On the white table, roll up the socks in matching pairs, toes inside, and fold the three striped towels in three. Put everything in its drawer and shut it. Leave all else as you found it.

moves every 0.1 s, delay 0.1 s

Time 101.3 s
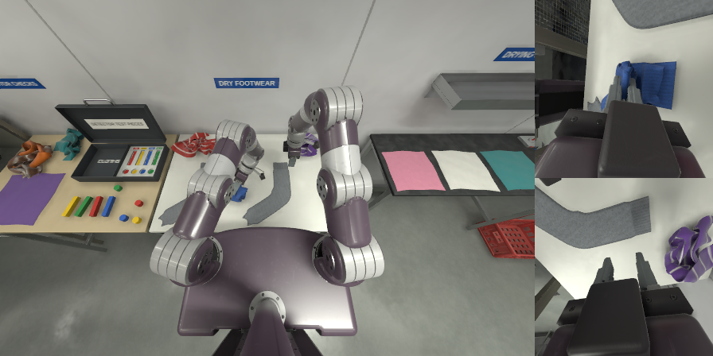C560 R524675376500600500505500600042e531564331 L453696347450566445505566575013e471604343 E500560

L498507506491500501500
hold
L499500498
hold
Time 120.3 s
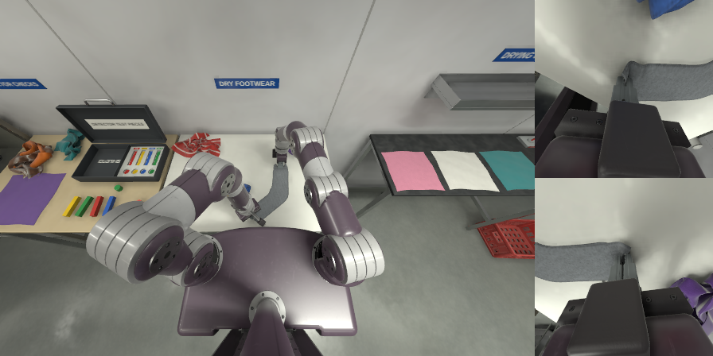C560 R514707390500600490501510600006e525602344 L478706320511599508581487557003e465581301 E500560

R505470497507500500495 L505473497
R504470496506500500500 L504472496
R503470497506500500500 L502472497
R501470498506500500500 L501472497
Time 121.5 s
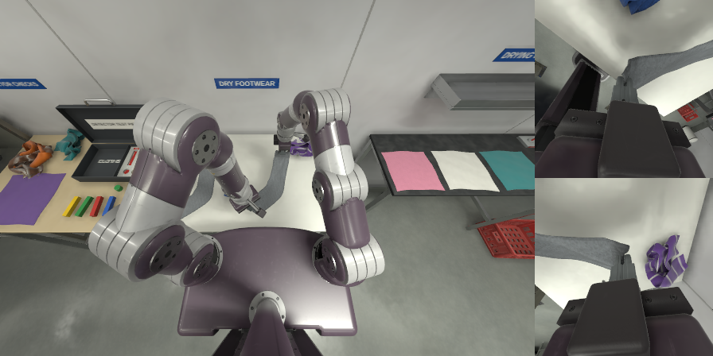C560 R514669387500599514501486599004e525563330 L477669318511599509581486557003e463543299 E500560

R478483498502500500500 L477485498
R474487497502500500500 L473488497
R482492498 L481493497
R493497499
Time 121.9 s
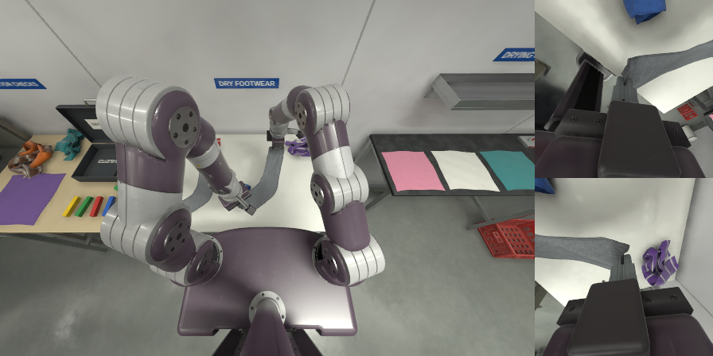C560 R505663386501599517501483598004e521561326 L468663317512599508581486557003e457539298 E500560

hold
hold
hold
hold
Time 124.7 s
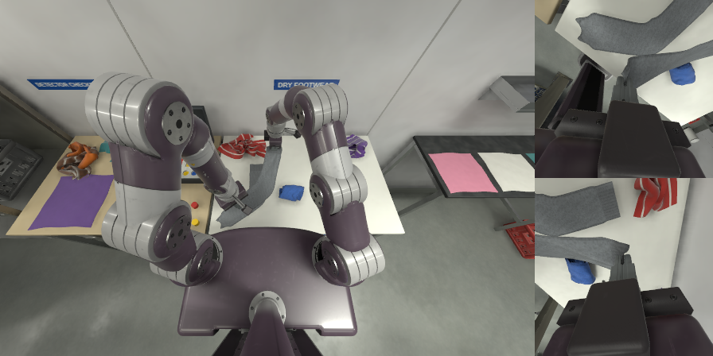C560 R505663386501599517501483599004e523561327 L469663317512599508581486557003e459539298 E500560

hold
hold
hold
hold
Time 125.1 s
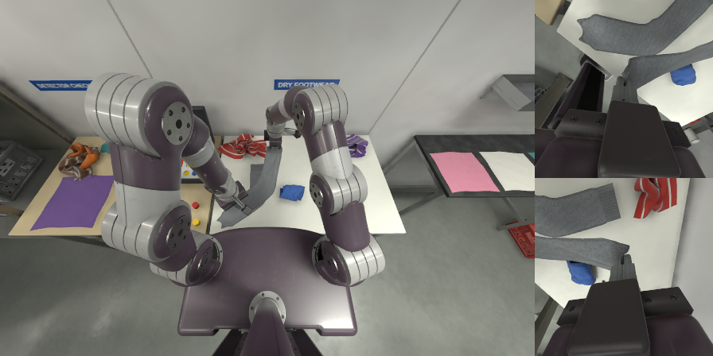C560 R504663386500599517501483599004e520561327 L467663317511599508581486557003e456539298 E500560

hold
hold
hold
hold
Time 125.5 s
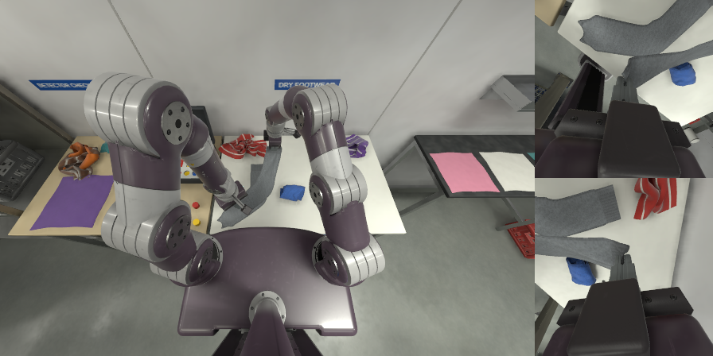C560 R504663386501599517501483599004e521561326 L468663317511599508581486557003e457539298 E500560

hold
hold
hold
hold
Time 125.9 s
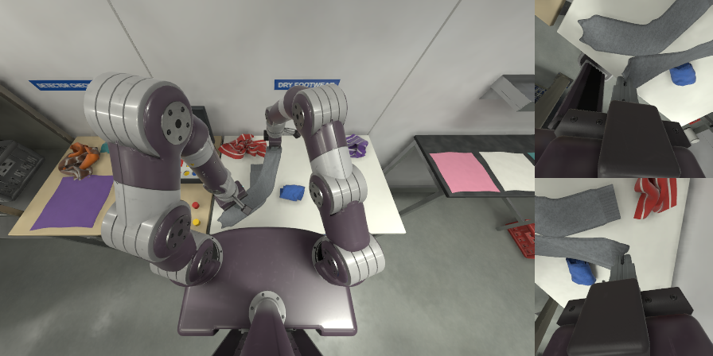C560 R504663386500599517501483599004e521561327 L468663317511599508581486557003e457539298 E500560

hold
hold
R492508492 L494507492498500502500
R484516486499500500500 L487514486496500503500
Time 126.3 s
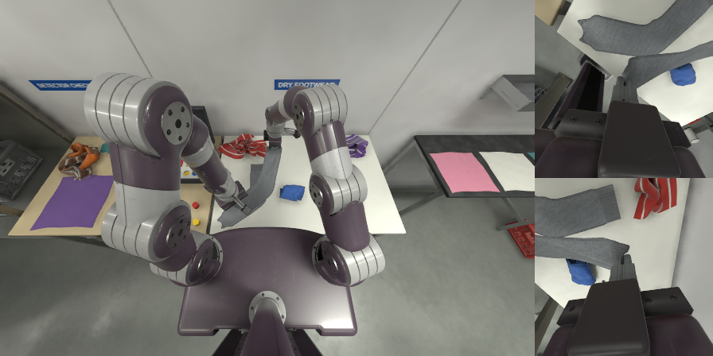C560 R503664385500599517501483599004e520561326 L467664316510599507581488557003e457539298 E500560

R482520484 L485518485495500503500
R483520486498500501500 L486518487494500504500
R487521490 L488519491494500505500
R491521495499500501500 L491519495495499504500
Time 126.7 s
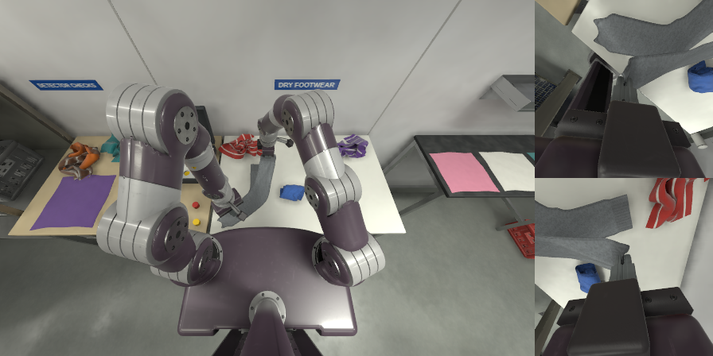C560 R496673380500599515501485599004e515566328 L461672312505600498581497558003e457546305 E500560

R494521497498500500500 L494520497494499504500
R495520499498500500500 L496521499494500503500
R496520501498500500500 L496521501494500503500
R496520502498500500500 L496520502495500503500
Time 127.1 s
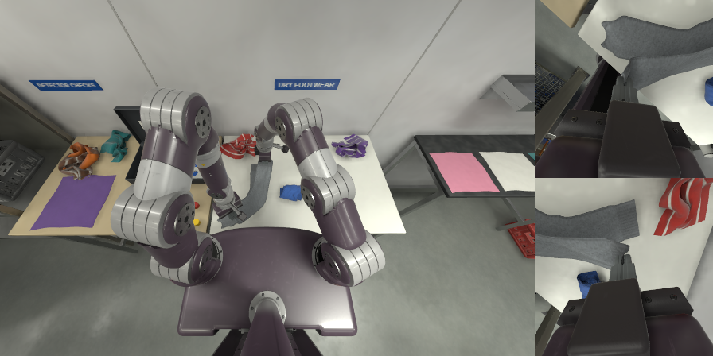C560 R493682380500599511502489599004e512573331 L458682311501599489581506558003e458555316 E500560

R494519502498500501500 L494518502495500502500
R492517503498500501500 L493517503496500502500
R491515504 L491516504497500502500
R490515504498500500500 L490515504497500502500
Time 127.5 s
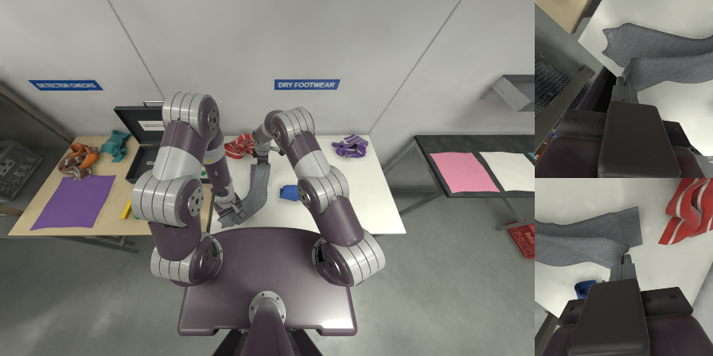C560 R490690382500600508502492600004e510582334 L455690313498598482581512558003e458564326 E500560

R490515504498500500500 L490515505497499502500
R490515504497500500500 L491516504
R491516504497500501500 L491517504499500502500
R492518503497500501500 L492517503
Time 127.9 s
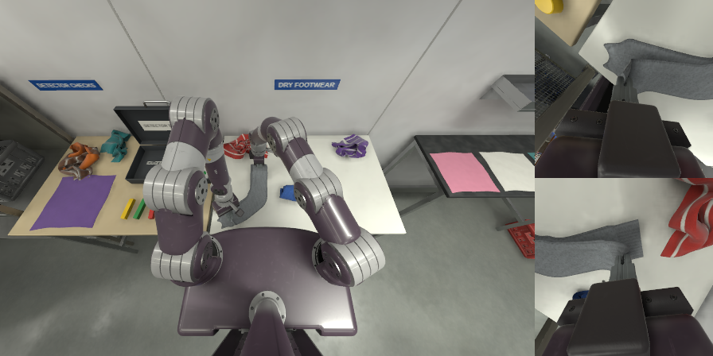C560 R486697384500600503502497600004e508592336 L451697315496598479580516558003e455571333 E500560

R494520503497500500500 L493518502500500502500
R495521502 L495518502
R497513500 L497512501
R499504499500500501500
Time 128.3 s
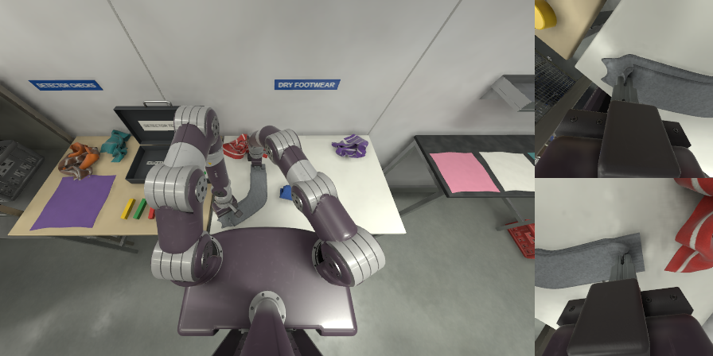C560 R484705385500600500502500600004e507602337 L449704316494597478580518558003e453579334 E500560

hold
R501499499
hold
hold
R501500499
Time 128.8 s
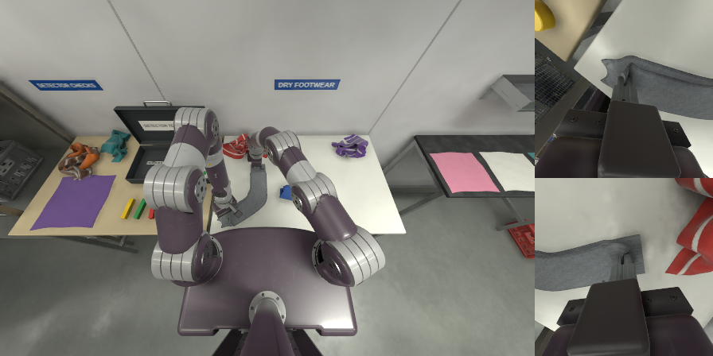C560 R483705385500600500502500600004e507603337 L449704316494598479580517558003e453579334 E500560

R501501499500500500510
R500501501500500500508
R500500503500500500515
R501499506
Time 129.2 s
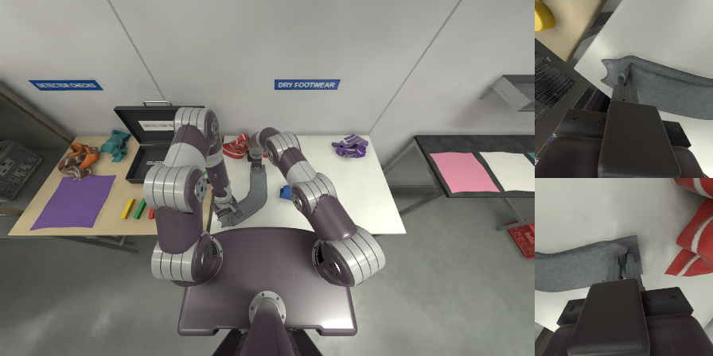C560 R483706386500600500502500600024e507604337 L449704316494598479580517558003e453579334 E500560

R501499507500500500512
R501499507
R501497504501500500504
R501482501503500500500
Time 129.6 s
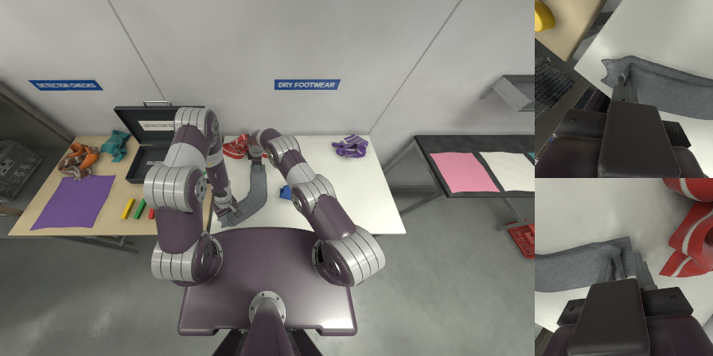C560 R483705389500600500502500600040e507607338 L449704316494598479580517558003e453579334 E500560

R501466496504500500500
R506460492503500500500
R513464490502500500500
R522469489502500500500
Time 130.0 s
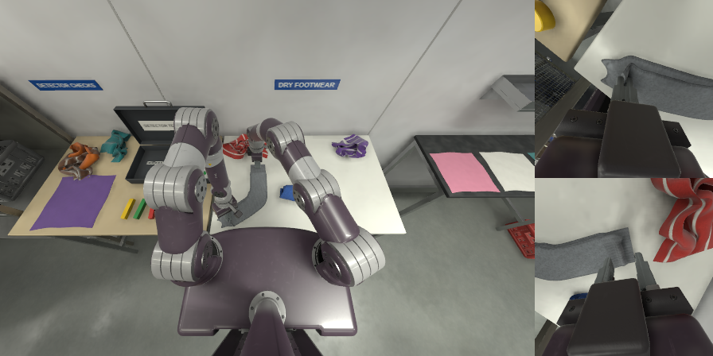C560 R486691387500600505502495600040e509589336 L449704316494598479580517558003e453579334 E500560

R531471487
R538474486501500500500
R541476486501500499500
R542480485501500499500
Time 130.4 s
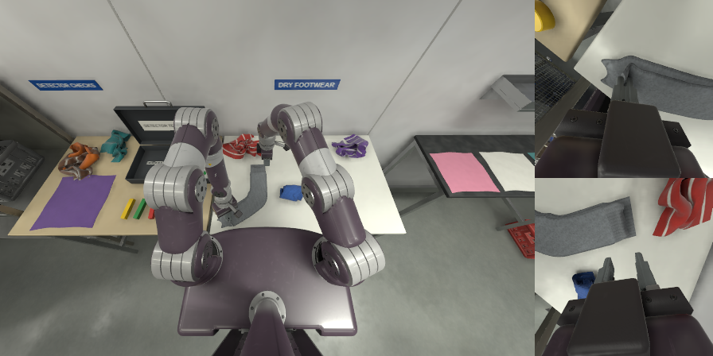C560 R500681382499600508502492600040e517572332 L449704316494598479580517558003e453579334 E500560

R541484486501500499504
R540489487499504500500
R539491488498508500505
R539492488497509500500
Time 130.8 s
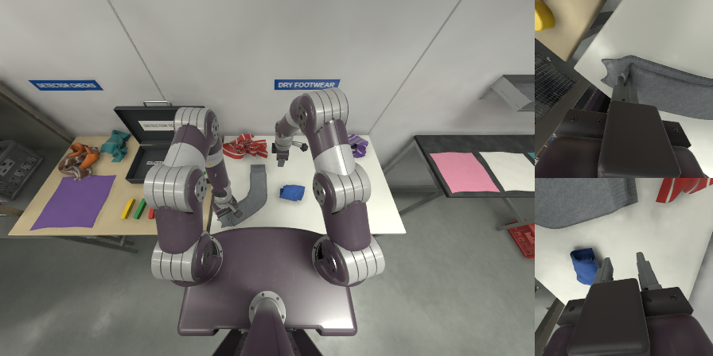C560 R516675377499600508507492599048e526563330 L449704316494598479580517558003e453579334 E500560

R539493489497509500504
R540494489497510500500
R541494489497510499504
R542495489497510499500
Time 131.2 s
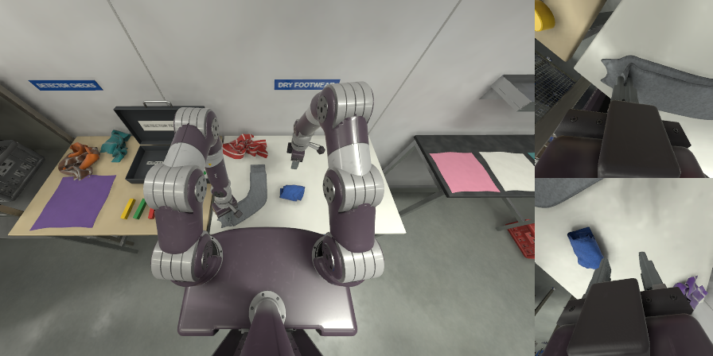C560 R532673372500600504521496598056e536559328 L448704316494598479580517558003e453579334 E500560

R543496489497509500504
R544497490497509500500
R542498491498509500500
R527499493499506499500
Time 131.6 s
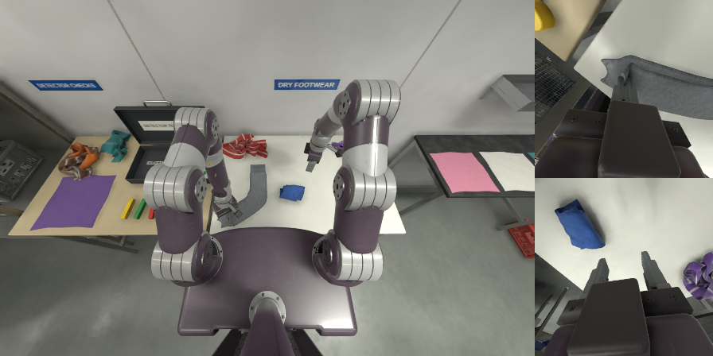C560 R550672368499600501534500594060e547558327 L448704316494598479580517558003e453579334 E500560

hold
hold
hold
hold
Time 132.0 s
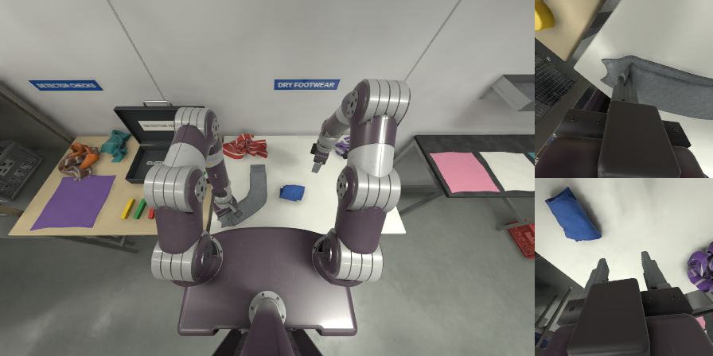C560 R553672368500600500535500593060e548558327 L448704316494598479580517558003e453579334 E500560

L501497500498501505500
L501496501496501510500
L501496501495501513500
L502497501495501513500
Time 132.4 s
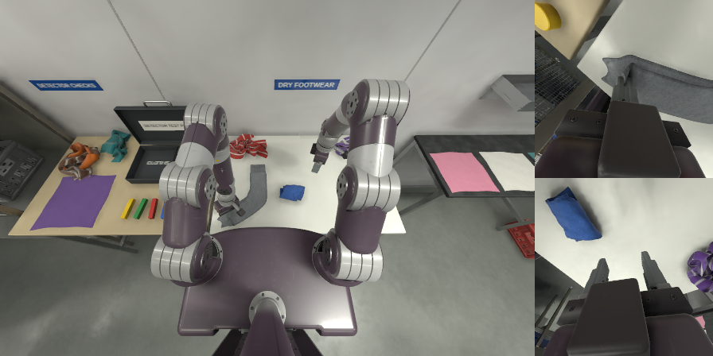C560 R552672368500600500535500594060e548558327 L449703317483595475578529556003e460579339 E500560

L503497500495501512500
L503497499495501512500
L503497500495502512500
L503497502495502512500
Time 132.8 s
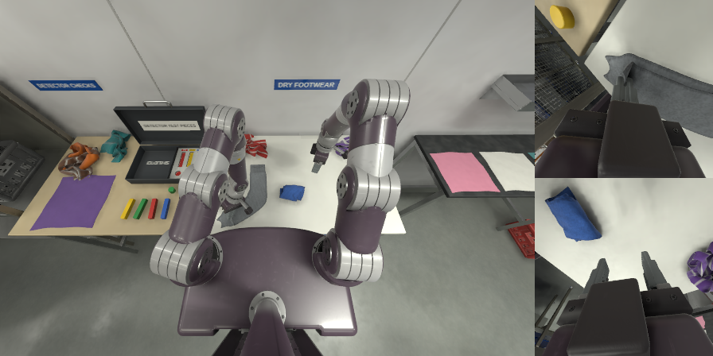C560 R552672367500600500535500594060e548558327 L450701318466588468572546552003e471582338 E500560

L504498503495502512500
L505499503495502512500
L505499503495502512500
L504499503495502512500
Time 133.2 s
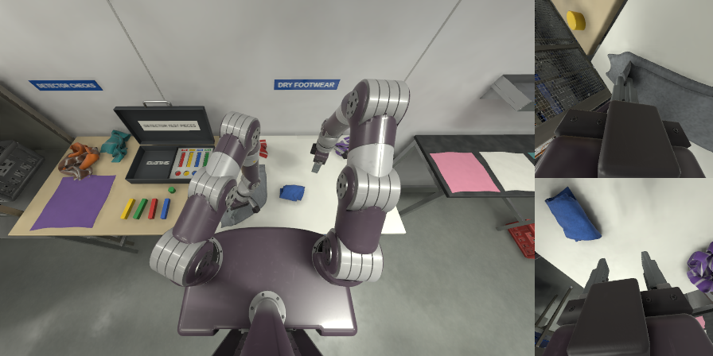C560 R552672367500600500535500594060e548558327 L452701319450578463564562546003e480587336 E500560

L504500503493501512500
L504502503492500512500
L504503503491500512500
L504504502492500512500
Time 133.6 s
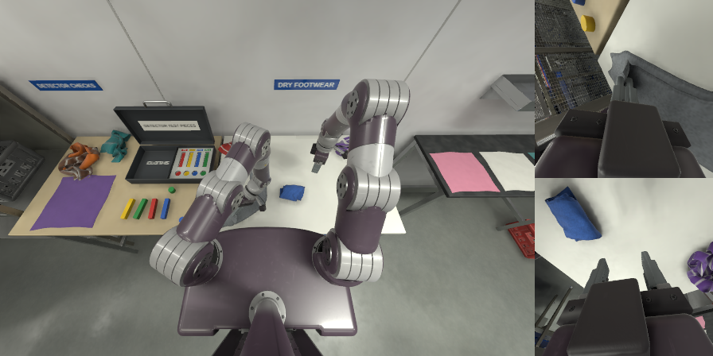C560 R552672367500600500535500594060e548558327 L454701321438564455552577537003e485597336 E500560

L502503500495500508500
L500501499
hold
hold
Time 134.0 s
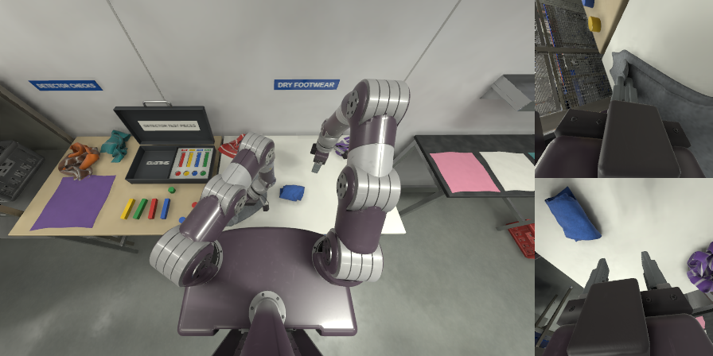C560 R552672367500600500535500594060e548558327 L455702321433557452546582534003e487603336 E500560

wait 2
L498499499500500500510
L497497498500500500517
L497496498
L499497499501500499503
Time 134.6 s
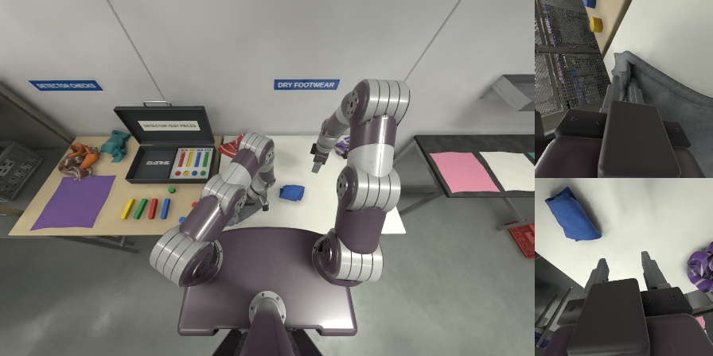C560 R552672368500600500535500594060e548558327 L455701321433557452546582533020e487601336 E500560

L506492504501500498500
L513488509502500497500
L517486512502500497500
L516486510502500497507
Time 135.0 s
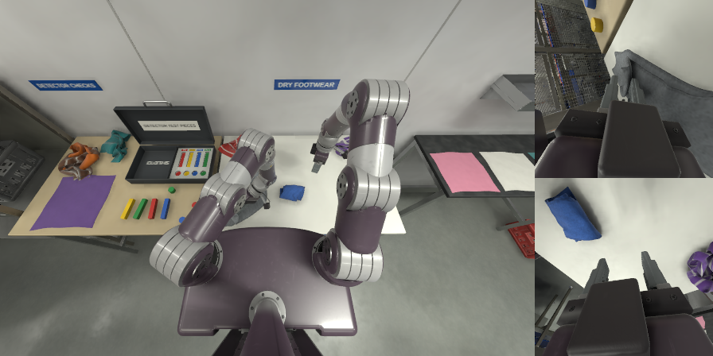C560 R552672367500600500535500594060e548558327 L458698324435560453548580535022e488596334 E500560

L508489505505500493500
L498492499509500488505
L492493495510500486500
L490494493510500486506
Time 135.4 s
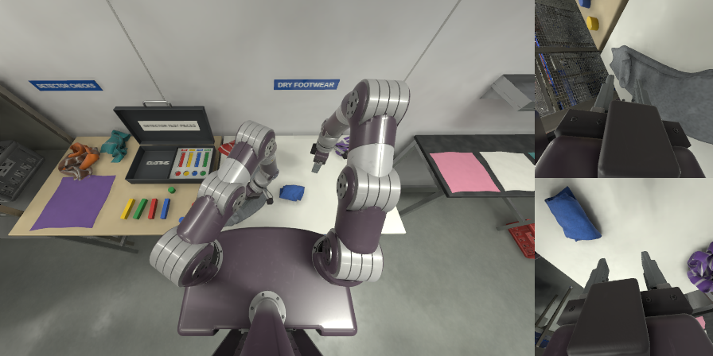C560 R552672367500600500535500594060e548558327 L461694325443571459558570542034e484584333 E500560

L489495492510500486500
L489497491510500486503
L490498491509500487500
L489500491508500489503
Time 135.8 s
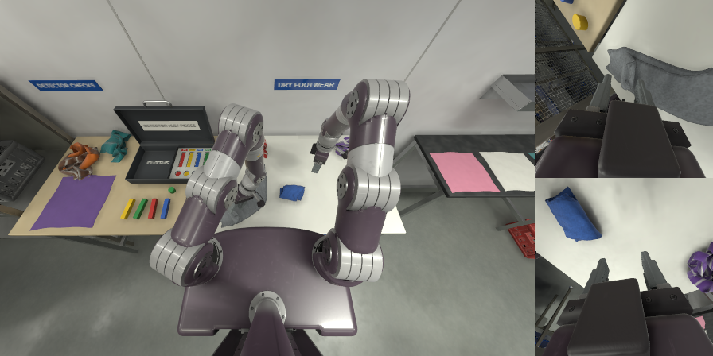C560 R552672368500600500535500594060e548558327 L456692322459587471570550551043e477573332 E500560

L489502492507500490500
L488504492507500490504
Re500501502 L488505491507500489500e474498499
L490506489507500490500
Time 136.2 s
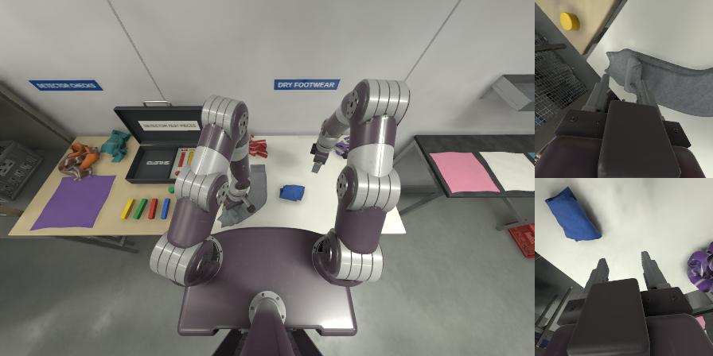C560 R552672368500600500535500594060e548557327 L451694319475595482577531555050e467570333 E500560

L493504491504500494500
hold
L499500497
hold
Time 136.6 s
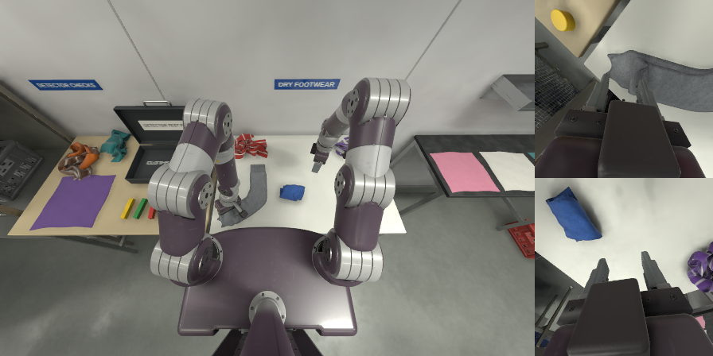C560 R553671368500600500535500594060e548557327 L450695318480597486579524556050e463570331 E500560

hold
hold
hold
L498499498 B500499500
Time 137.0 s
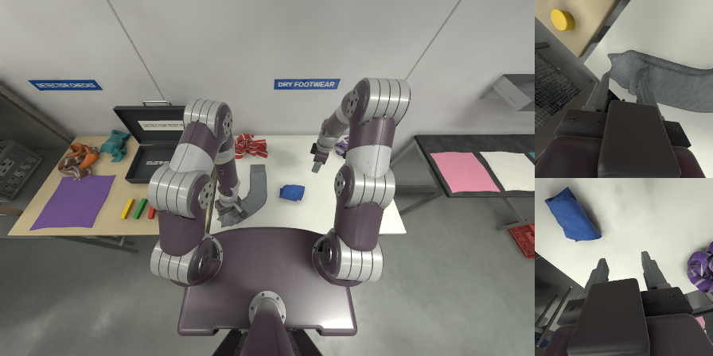C560 R552672367500600500535500594060e548557327 L449695317480597486579525556050e463570330 E500560

L497499499 B500498500
L497500499 B500497500
L496500499 B500496500
L495500499 B500495500
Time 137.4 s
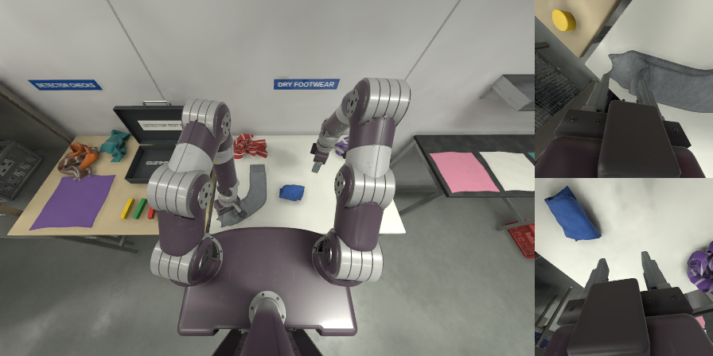C560 R552672368500600500535500594060e548557327 L448695317480597486579525556050e462570330 E500560

L494499499 B500494500
L493499499 B500493500
L492499499 B500492500
L492500499 B500492500
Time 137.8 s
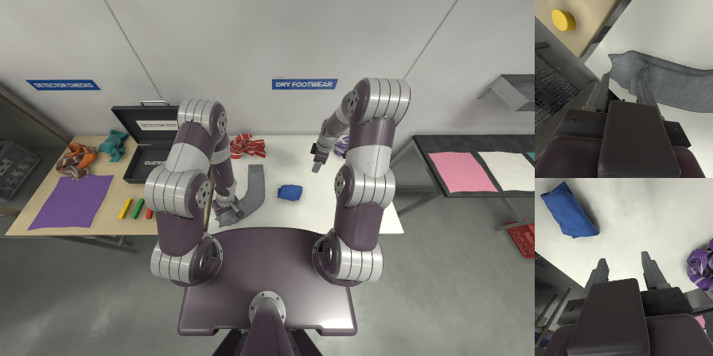C560 R552671368500600500535500594060e549557327 L446695317480597486579524556050e459570331 E500560

L491500498 B500491500
L490499498 B500490500
L489499499 B500490500
L489500499 B500489500
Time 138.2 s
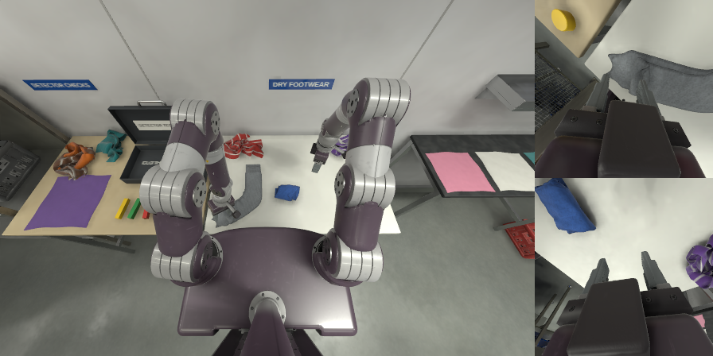C560 R552672368500600500535500594060e549557327 L442695317480597486579524556050e454570331 E500560

R500499499 L488500499 B500488500
L488499499 B500487500
L487499499 B500487500
L486499499 B500486500
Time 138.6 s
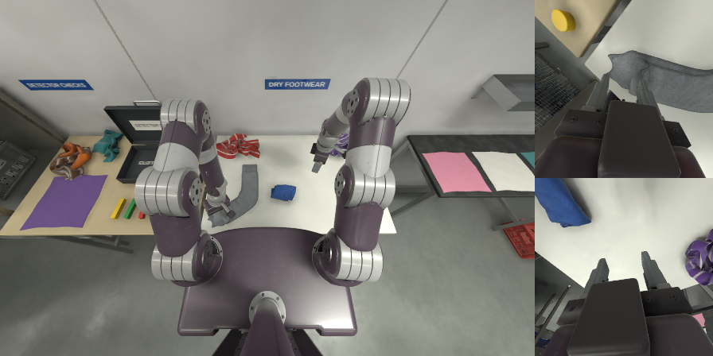C560 R553671368500600500535500594060e549557327 L437695317480597486579524556050e449570330 E500560

L485500499 B500486500
L485500499 B500485500
L485499499 B500485500
L485499499 B500484500
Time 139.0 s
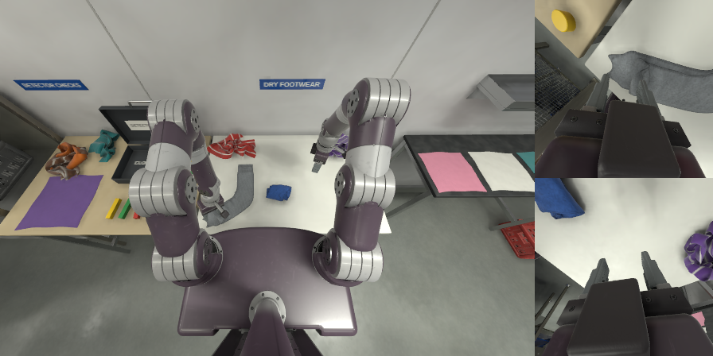C560 R553671368500600500535500594060e549557327 L431695318480597486579524556050e442570330 E500560

L484499499 B500484500
L484500499 B500483500
L484500499 B500483499
L483499499 B500483499
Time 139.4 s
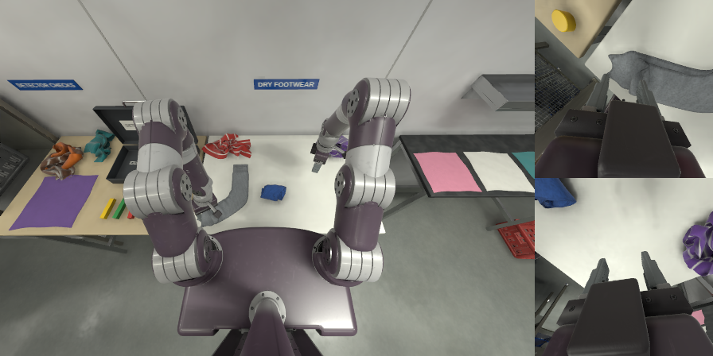C560 R553671368500600500535500594060e549557327 L424695318480597486579524556050e435570330 E500560

L482499499 B500483500
L482500499 B500482500
L482499499 B500482500
L483499499 B500482500
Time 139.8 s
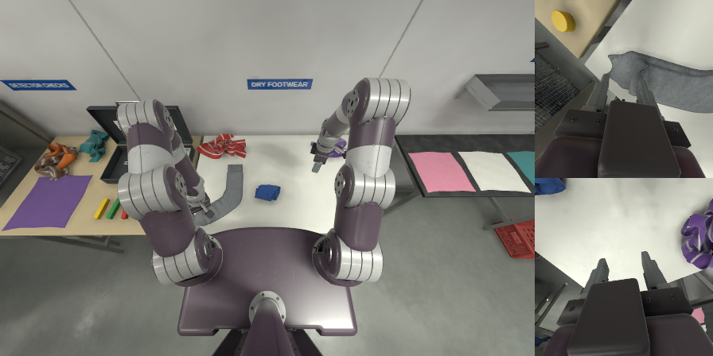C560 R553671368500600500535500594060e549557327 L416695318480597486579524556050e427570328 E500560

L483499499 B500482500
L483500499 B500482500
L483499499 B500482500
L483499499 B500482500
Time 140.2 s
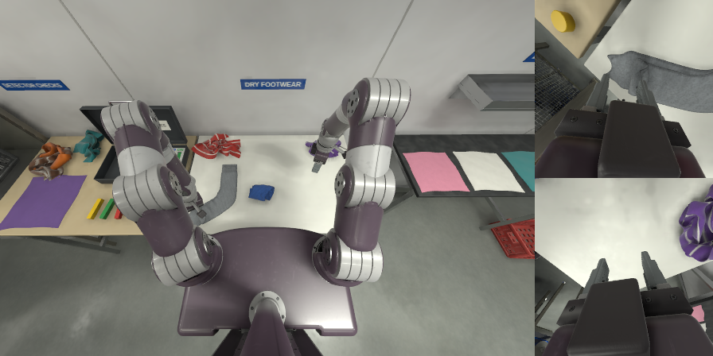C560 R553671368500600500535500594060e549557327 L409695318480597485579525556050e420570327 E500560

L483499499 B500482500
L483500499501500500500 B500482500
L483499500 B500483500
L483499500 B500483500
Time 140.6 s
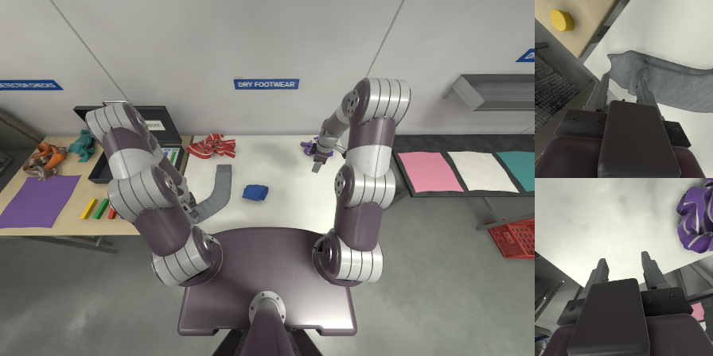C560 R553671368500600500535500594060e549557327 L401695318481597486579524556050e414570324 E500560

L483499499 B500483500
L484499499 B500484500
L485499499 B500484500
L485500499 B500484500
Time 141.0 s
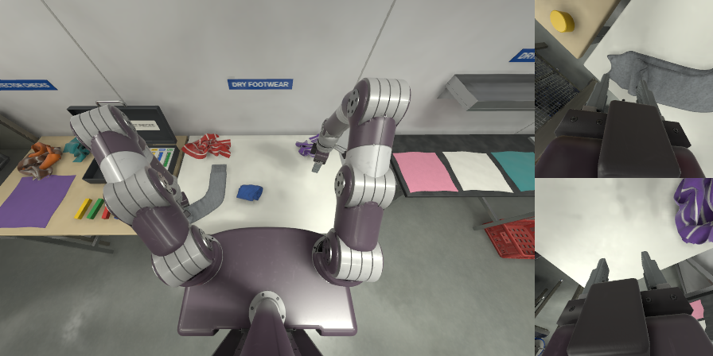C560 R553671368500600500535500594060e549557327 L394695318481597486579524556050e409570322 E500560

L486499499 B500485500
L486499499 B500486500
L486499499 B500486500
L487499499 B500486500
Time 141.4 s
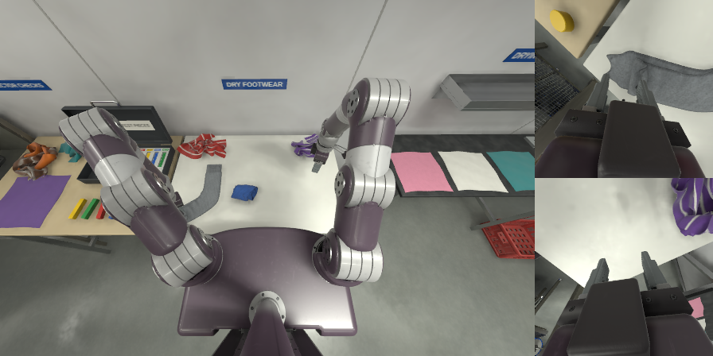C560 R553671368500600500535500594060e549557327 L388695318481597486579524557050e404571320 E500560

L488499500 B500487500
L489499500 B500488500
L489499499 B500489500
L489499499 B500489500
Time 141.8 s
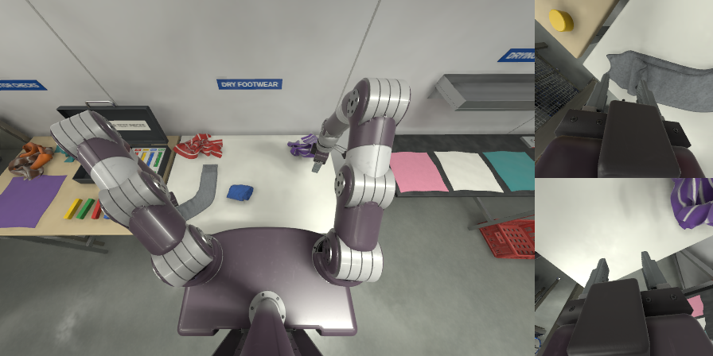C560 R553671368500600500535500594060e549557327 L383695318481597486579524557050e401571319 E500560

L490499499 B500490500
L491499499 B500491500
L492499499 B500492500
L493499499 B500492500
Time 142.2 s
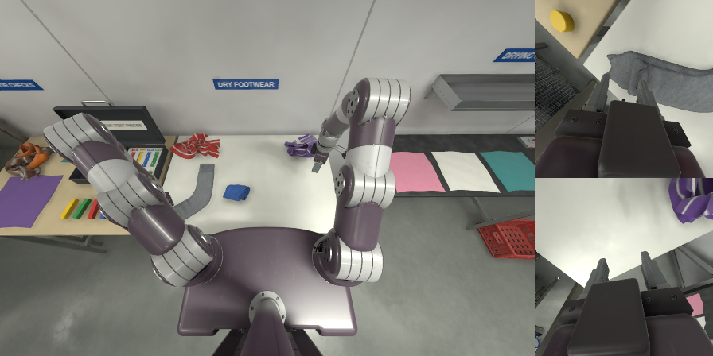C560 R553671368500600500535500594060e549557327 L379695318481597486579524556050e399571317 E500560

L494499499 B500493500
L495499500 B500494500
L495499500 B500495499
L496500499 B500495500
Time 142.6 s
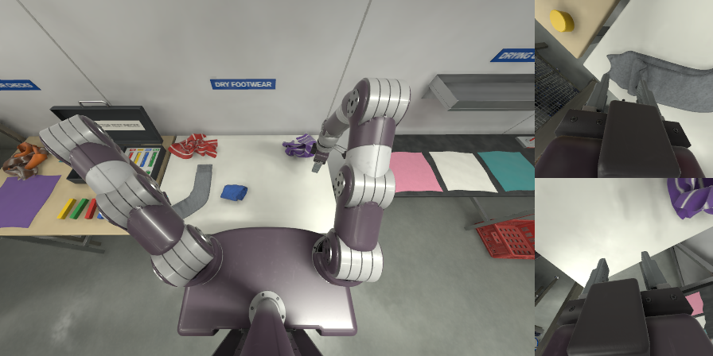C560 R553671368500600500535500594060e549557327 L376695318481597486579524557050e398571317 E500560

L497500499
L499499499 B500498500
L499499499 B500498499
hold
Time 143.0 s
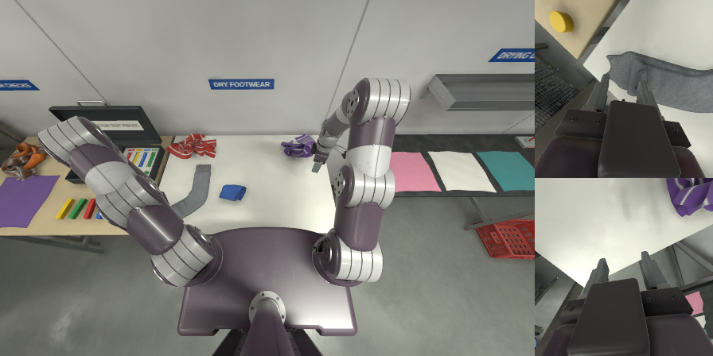C560 R553671368500600500535500594060e549557327 L375695318481597486579524556050e397572316 E500560

hold
hold
hold
L491505494507500498496
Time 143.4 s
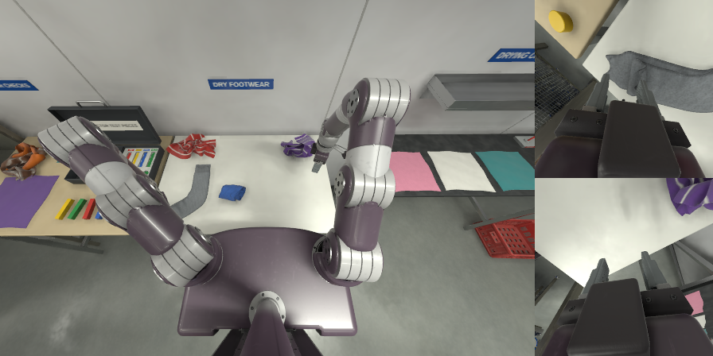C560 R553671368500600500535500594060e548557327 L375695318480597486579524557050e397572316 E500560

L484510490513501496493
L486511489514501495500
L492508493511501495500
L496506494510501495500
